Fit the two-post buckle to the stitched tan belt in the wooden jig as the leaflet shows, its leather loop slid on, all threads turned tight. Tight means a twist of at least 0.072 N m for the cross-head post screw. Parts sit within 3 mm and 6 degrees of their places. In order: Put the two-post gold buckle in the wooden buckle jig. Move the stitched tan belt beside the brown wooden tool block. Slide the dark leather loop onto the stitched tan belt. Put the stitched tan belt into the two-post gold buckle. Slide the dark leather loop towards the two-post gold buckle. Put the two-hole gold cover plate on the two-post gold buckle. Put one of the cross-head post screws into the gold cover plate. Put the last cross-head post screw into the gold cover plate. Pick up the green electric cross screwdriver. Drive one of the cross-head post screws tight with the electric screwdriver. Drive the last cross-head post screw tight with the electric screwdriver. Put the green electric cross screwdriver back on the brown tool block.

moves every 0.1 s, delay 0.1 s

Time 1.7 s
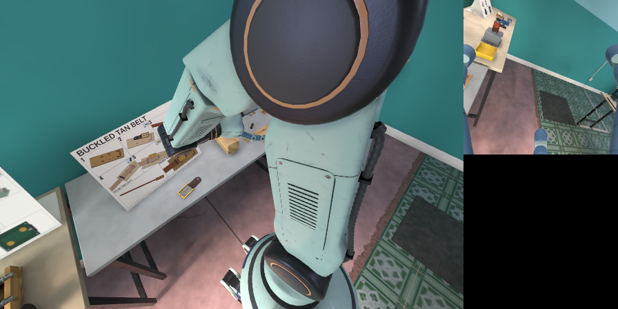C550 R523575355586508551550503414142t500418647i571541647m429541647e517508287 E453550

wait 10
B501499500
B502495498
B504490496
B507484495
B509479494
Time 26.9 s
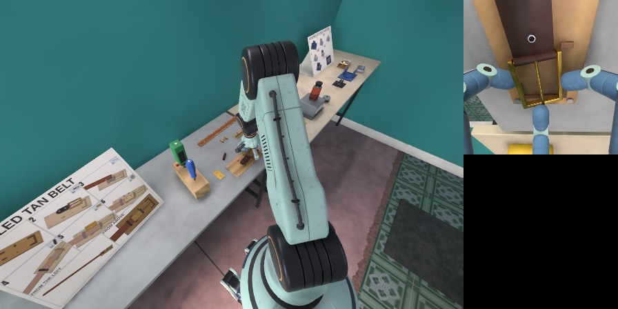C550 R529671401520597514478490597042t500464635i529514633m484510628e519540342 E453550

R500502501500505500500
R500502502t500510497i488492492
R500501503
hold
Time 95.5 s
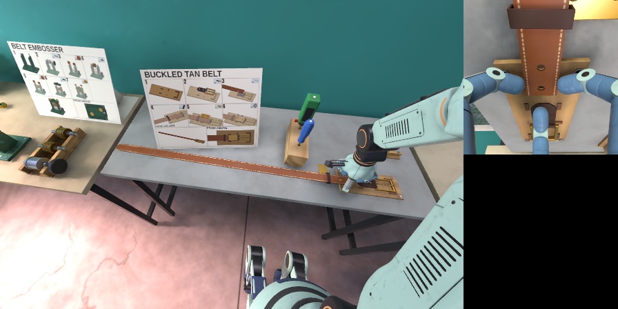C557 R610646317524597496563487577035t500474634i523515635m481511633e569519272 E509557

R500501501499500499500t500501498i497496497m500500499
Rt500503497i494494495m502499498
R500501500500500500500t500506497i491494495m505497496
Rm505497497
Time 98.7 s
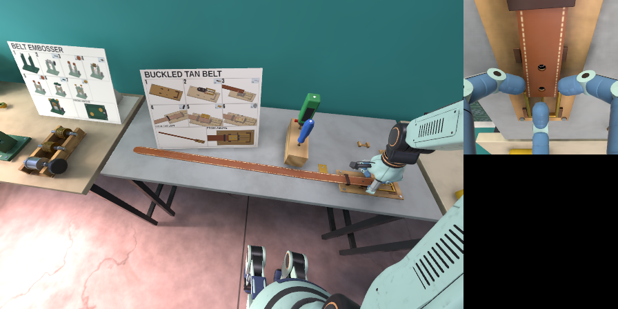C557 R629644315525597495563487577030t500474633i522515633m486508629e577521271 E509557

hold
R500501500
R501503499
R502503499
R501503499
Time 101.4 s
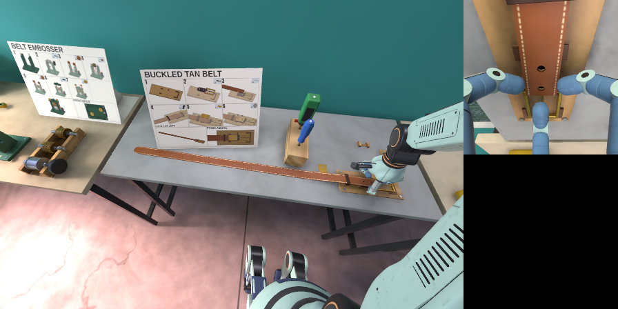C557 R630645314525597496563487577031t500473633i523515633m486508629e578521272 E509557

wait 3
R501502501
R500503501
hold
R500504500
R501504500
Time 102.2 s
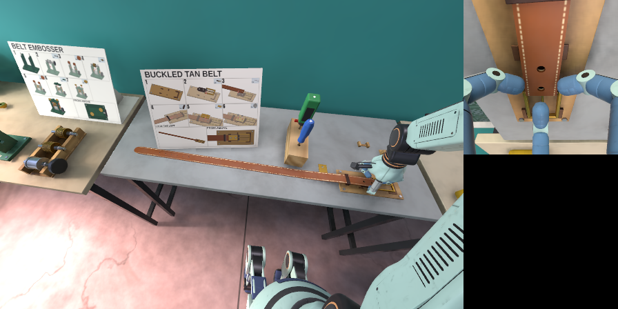C557 R630645315525597496563487577031t500473633i523515633m486508629e578521272 E509557

hold
R501503501
hold
R500502501
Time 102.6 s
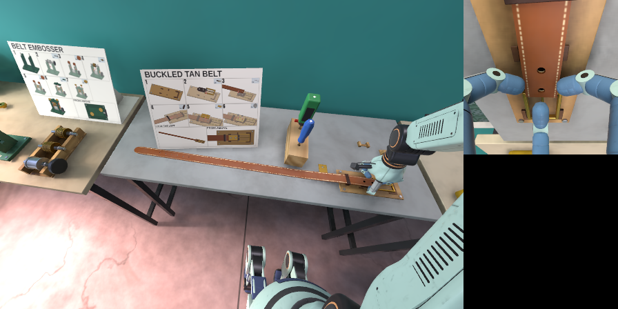C557 R630645315525597495563488577030t500473633i522514633m486508629e578521272 E509557

R499502501
R499503500
R500503499
hold
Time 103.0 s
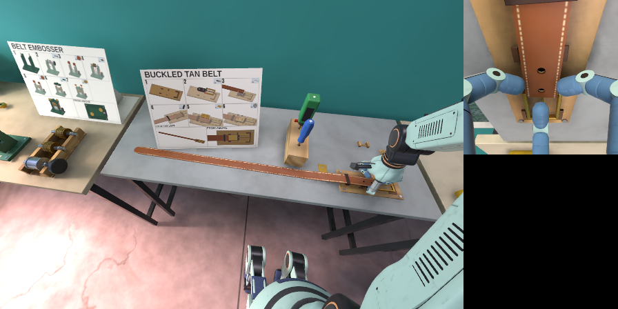C557 R630646315525597496563488577029t500474632i521514632m486508629e578521272 E509557

R501502501t500505499i497493498m499501501
hold
hold
R501503501
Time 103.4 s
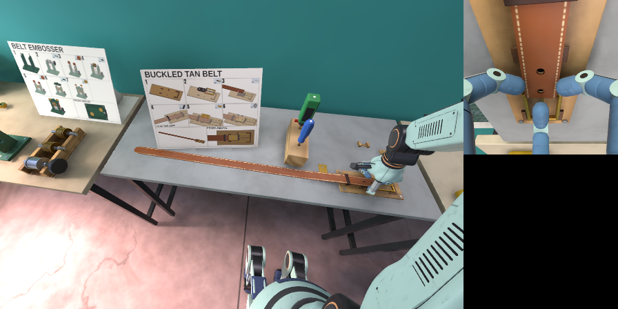C557 R630646315525597495563488577030t500474633i521514632m486508630e578522272 E509557

hold
R500500500
hold
R500501501
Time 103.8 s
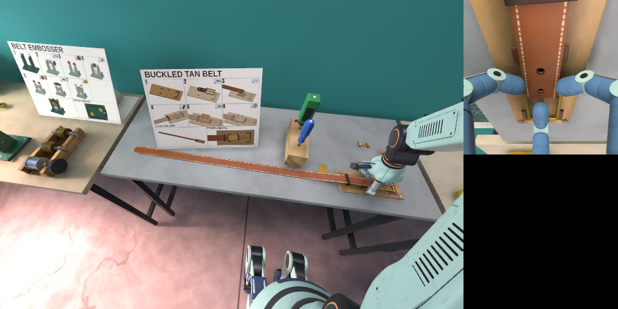C557 R630646315525597495563488577030t500474633i522514633m486509630e578521272 E509557

hold
hold
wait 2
R499500501
R497499502
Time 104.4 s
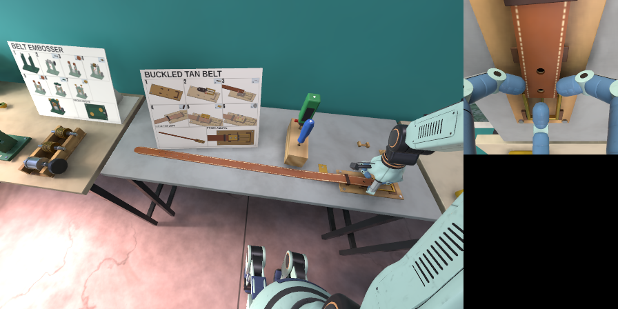C557 R630646315525597495563488577030t500474633i522514633m486509630e578521272 E509557

R497500501
R498501500
R500501500
R501501500
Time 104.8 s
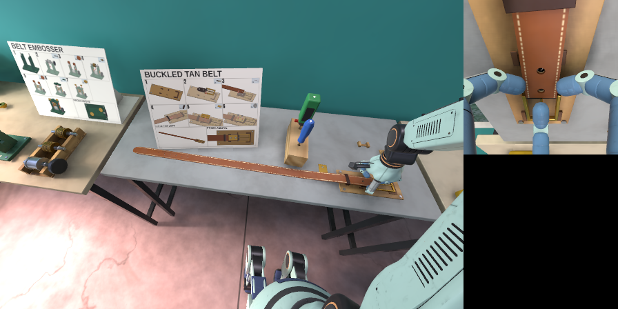C557 R629646315525597495563487577030t500474633i522514633m486509630e577521272 E509557

R501501501
R500501502
R499501501t500506497i496492497m501499500
R498501500
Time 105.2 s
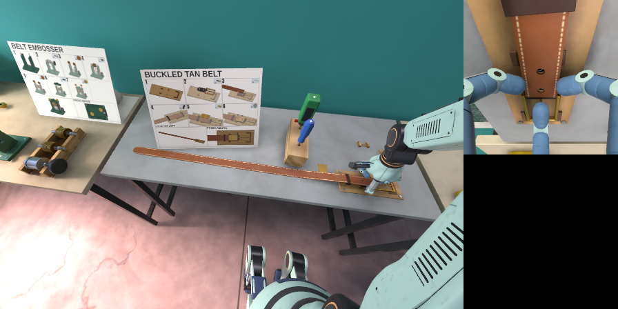C557 R629646315525597495563488577030t500474633i522514633m486509630e577521272 E509557

R499501499t500507497i495492497
R500501498
R501501499
R501501501
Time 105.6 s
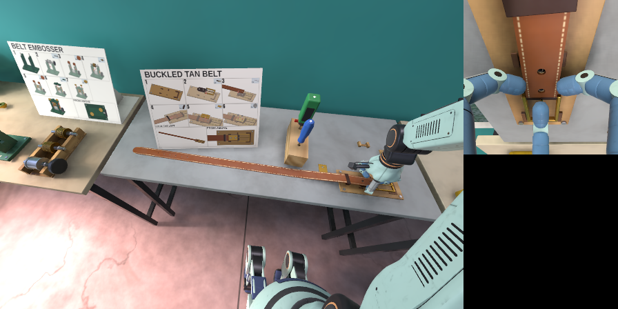C557 R629646315525597496563487577029t500475633i522515633m486508630e577521272 E509557

hold
R501502501
hold
R500502501
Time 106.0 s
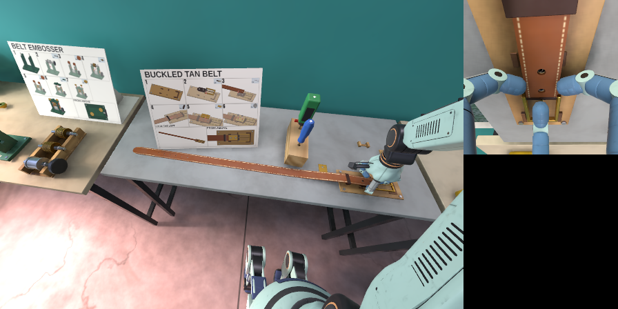C557 R629646315525597495563488577029t500475633i522514633m487508630e578522273 E509557

R500503501
R501504500
R501505500
R500500500
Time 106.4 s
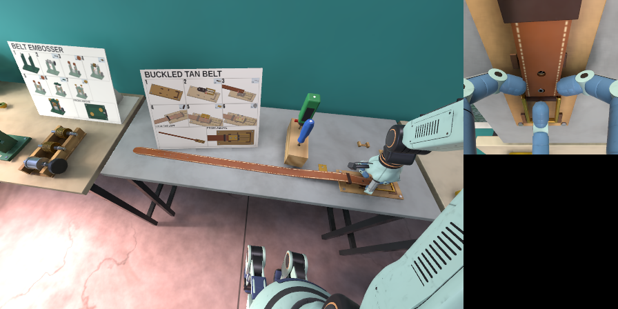C557 R629646315525597496563488577029t500475633i522514633m487508630e578522273 E509557

hold
hold
hold
hold
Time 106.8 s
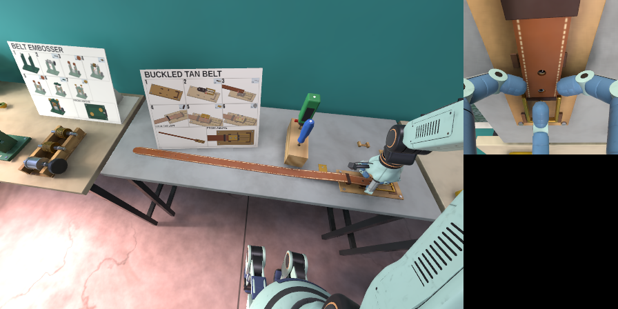C557 R629646315525597495563488577028t500475633i522515633m487508630e577521272 E509557

hold
hold
R500500500
R500499500
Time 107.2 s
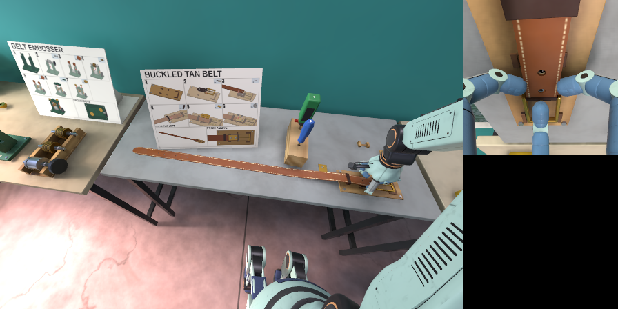C557 R629646315525597495563488577028t500475633i522515633m487508630e577521272 E509557

R500499499
hold
R501501500t500504498i496492497m499501501
R502501500
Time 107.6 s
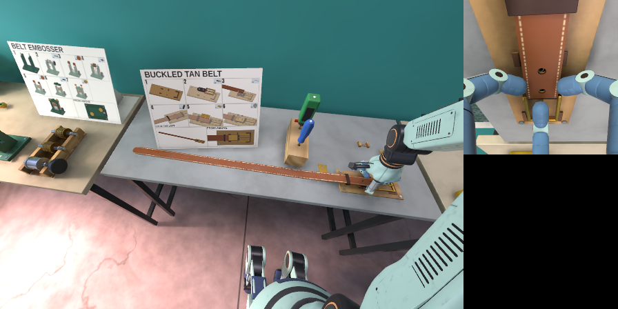C557 R629646315525597495563487577028t500475633i522515633m486508630e577521272 E509557

R501501500
R500501501
R499501501t500505498i494491496m501499499
R498501500
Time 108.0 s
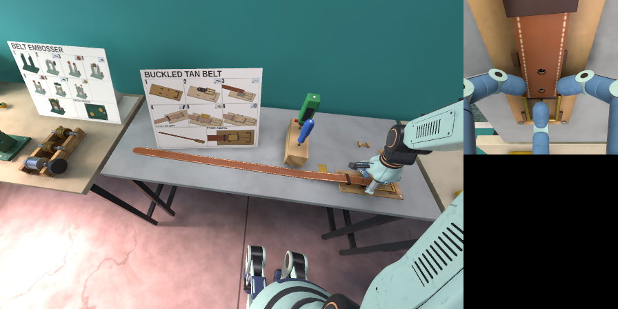C557 R629646315525597495563488577029t500475633i522514633m486508630e577521272 E509557

R498501499
R500501498
hold
R501500501t500504498i496492497m499501501
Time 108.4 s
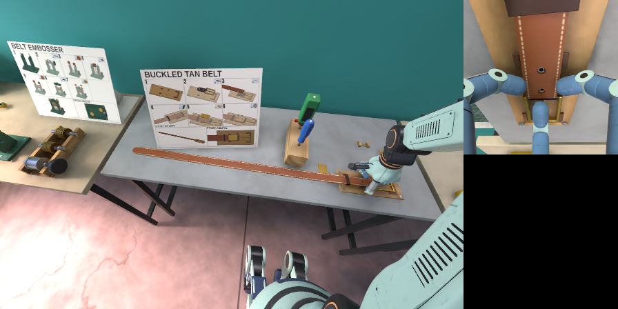C557 R629646314525597495563487577028t500475633i522514633m487508630e577521272 E509557

hold
R500501501
hold
R500501501
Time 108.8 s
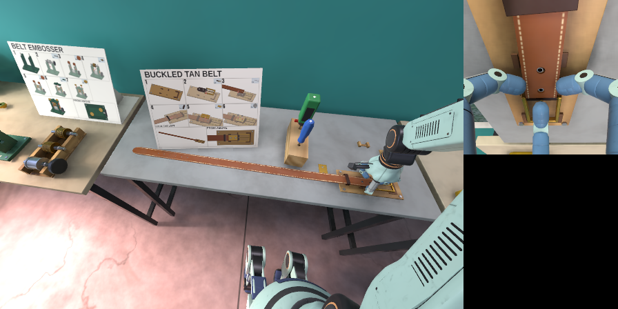C557 R629646315525597495563488577029t500474633i522514634m486508630e577522272 E509557

R500502500
R500503500
R500503500
R500504499
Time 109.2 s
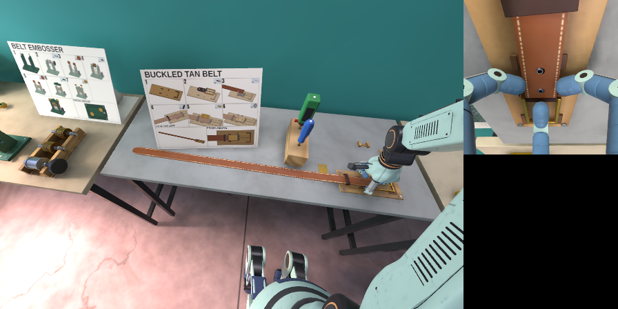C557 R629647315525597496563487577029t500474633i522514633m486508630e578522273 E509557

R500505499
R500500500
hold
hold
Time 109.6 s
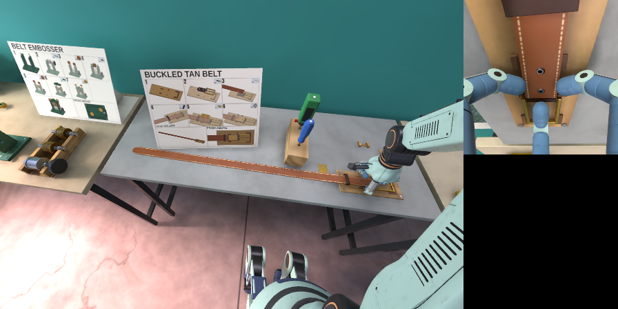C557 R629647315525597496563487577029t500474633i522514633m486508630e578522273 E509557

hold
hold
hold
Rt500503499i498496499
Rt500501500i500499500
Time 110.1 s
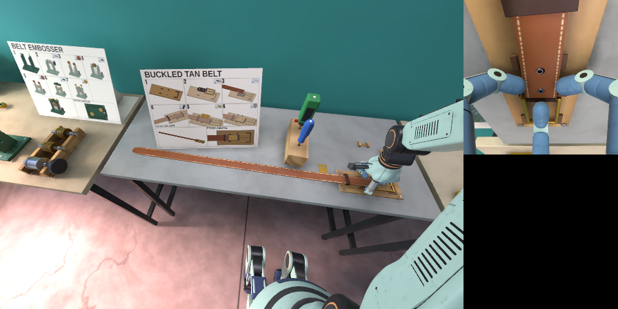C557 R629647315525597496563487577029t500474633i522514633m486508630e578522273 E509557

Rt500498500i502501500m498501500
Rt500496500i504502500m496502500
Rt500492501i509504503m488507502
Rt500487505i513506507m486508506
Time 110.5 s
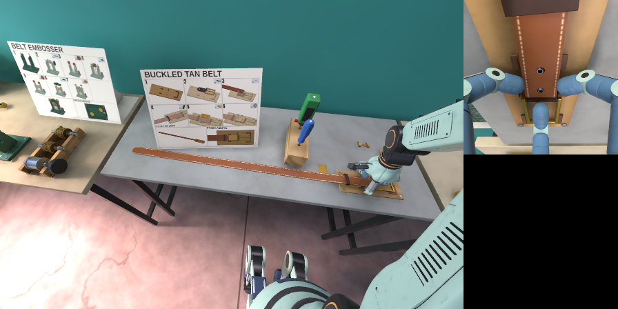C557 R629647315525597495563487577037t500470633i525515633m482511631e578522273 E509557

Rt500490505i508504505m488507506
Rt500495503i507503504
Ri507503503m496502502
Ri507503503
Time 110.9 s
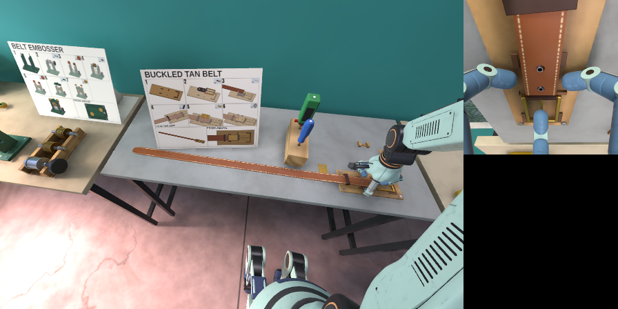C557 R629646315525597496563487577053t500464636i528517636m470517637e577521272 E509557

Rt500498501i508503503
R500502500t500499499i509503503
R500499500t500499499
R499495500t500500498i509503503
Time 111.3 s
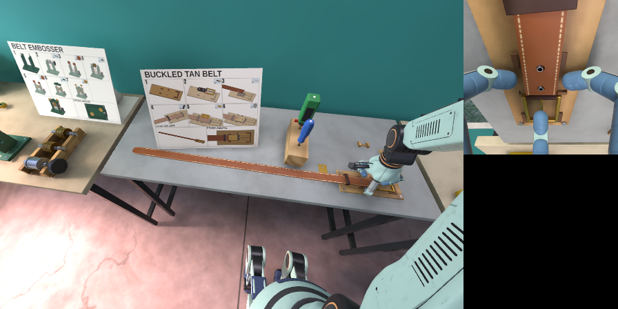C557 R629646315525597496563487577055t500464635i530518637m469518637e577521272 E509557

R494491501t500500501i508503503
R483488503t500500502i501501500
R475489504500499500500i496499499
R471493504i494498498
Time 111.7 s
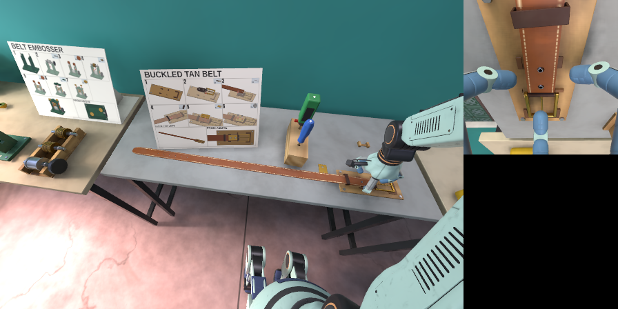C557 R622641316525597496562487577059t500464636i536520639m469518637e573518270 E509557

R473497504t500500501
R478499504
R484500503
R490500502
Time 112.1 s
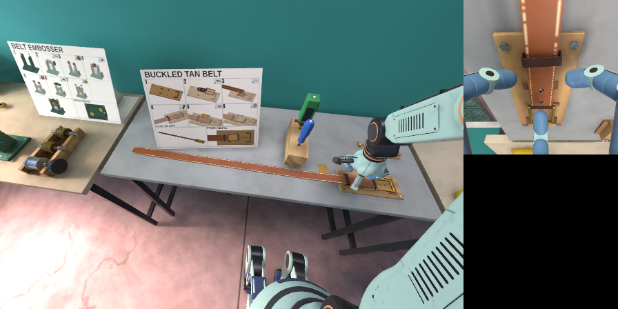C557 R612640318525597496562487577056t500464637i531518638m469518637e569517269 E509557

R494500501
hold
hold
hold
R501501500500499500500
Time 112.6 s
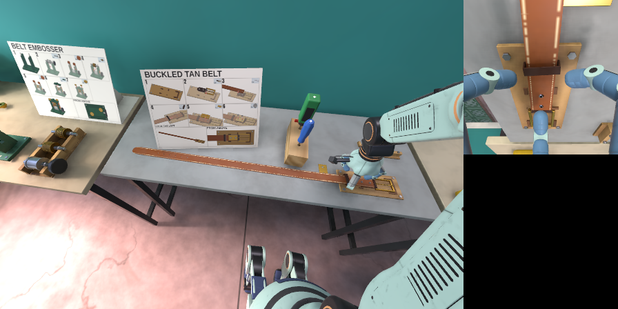C557 R611640318525597496562487577056t500464637i531518638m469518637e568516269 E509557

R501503500500497501500
R500504501500496501500
R500505501500495500500
R500505501500495500500
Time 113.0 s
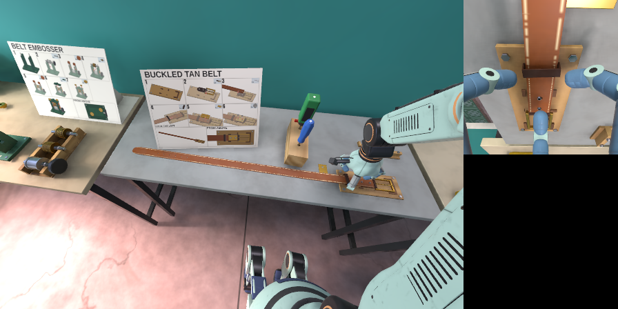C557 R611642318524597497558488581056t500464637i531518638m469518637e569517269 E509557

R500505501
R500505500
R500505500
R500505500
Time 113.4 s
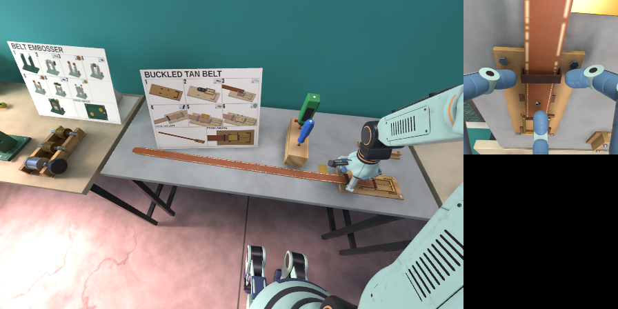C557 R611645318524597498556488582056t500464637i531518638m469518637e569518270 E509557

R500505500
R500504500
R500504500
R500500500
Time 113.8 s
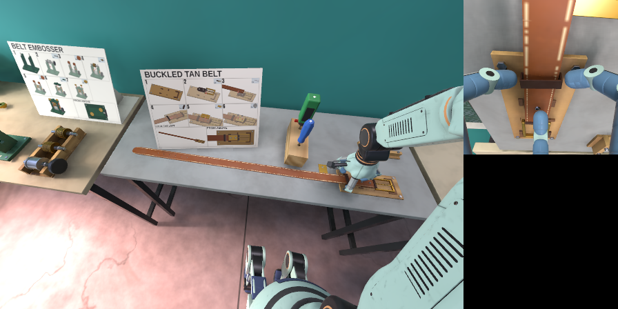C557 R611646318524597498556488582056t500464637i531519637m469518637e570519271 E509557

Ri500499500
hold
hold
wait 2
R501502500t500508496i492495496m508495496
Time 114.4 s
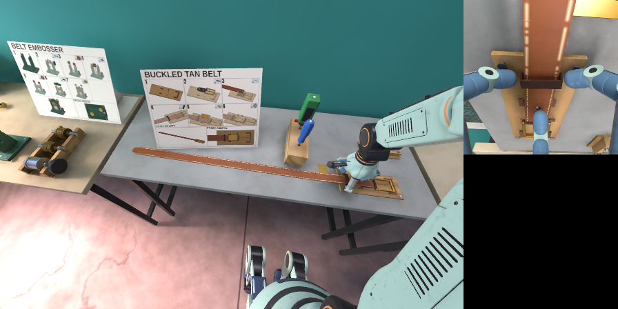C557 R611645318524597498556488582056t500464637i531518637m469518637e570518271 E509557

R501504500t500504499i497499499m502499499
R501504500t500504498i495497498m505497498
hold
Ri497497499m503498499
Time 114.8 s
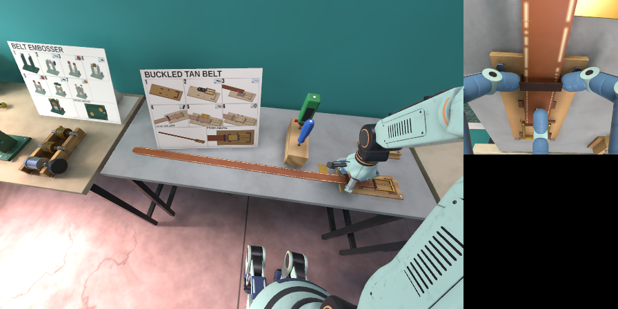C557 R611646318524597498556488582046t500468635i527516635m474515635e570519272 E509557

Rt500502500m502499499
Rt500503498i496497496m503498496
Rt500505496
Ri497496496m502499496
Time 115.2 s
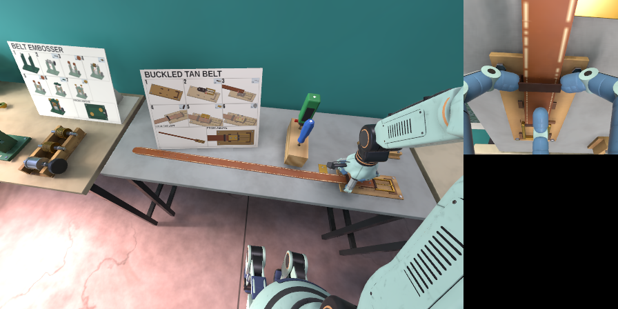C557 R611647318524597498556488582043t500468634i525516633m477513632e570519272 E509557

Rt500506497i496495497m502499498
hold
hold
R502500500
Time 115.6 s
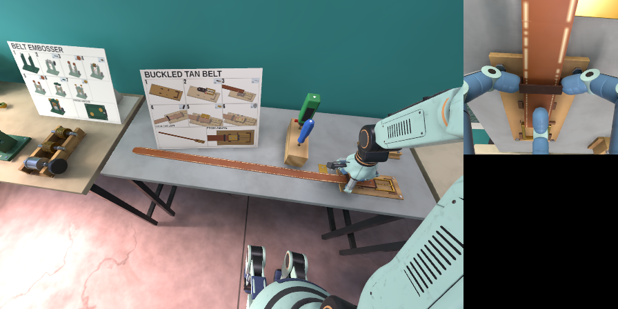C557 R611647318524597498556488582041t500469633i525517633m479512630e570519272 E509557

R506500499
R508500498500501500500
R509500497
R508500497500501500500i497493498
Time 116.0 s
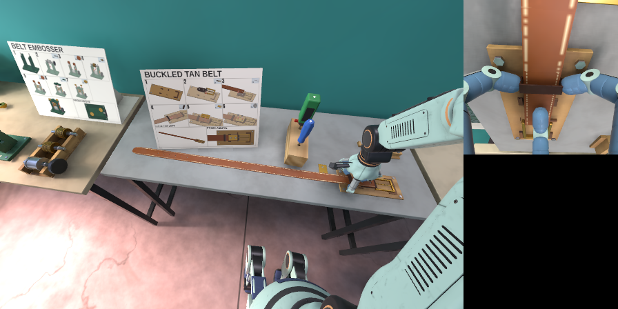C557 R614647317524597498557488581041t500469633i525517633m479512630e571519272 E509557

R506501498
hold
R501500500
hold
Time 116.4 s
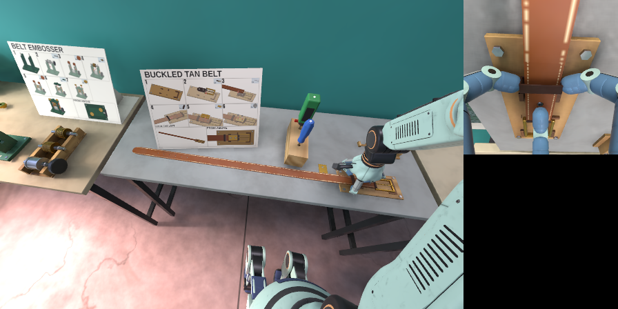C557 R616647317524597497557488581041t500469633i526516633m479512630e572520272 E509557

hold
hold
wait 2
R501500500
hold
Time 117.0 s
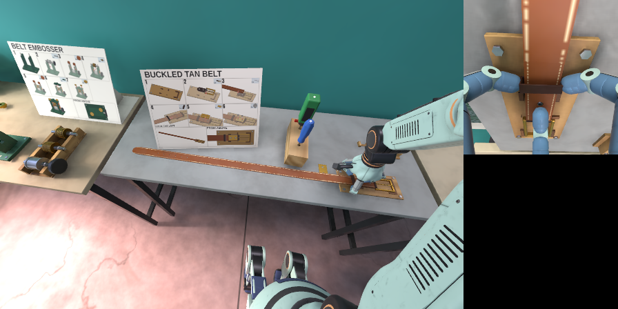C557 R616647317524597497557488581041t500469633i526516633m479512630e572520272 E509557

hold
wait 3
R500499500t500504498i497495498
R500498500t500501500i499498500
R500497500t500499502i501501500m499501500
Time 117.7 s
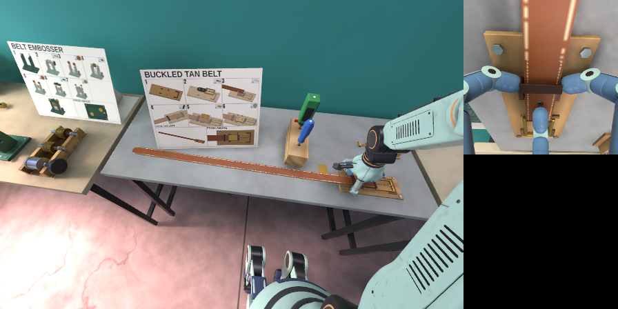C557 R616646317524597497557488581042t500469633i526517633m479512630e572519272 E509557

R500496500t500496504i503502502m497502500
R500496500t500492508i506503505m494504504
R500495500i507503507m491505508
R500491500t500497503i504501505m492505509
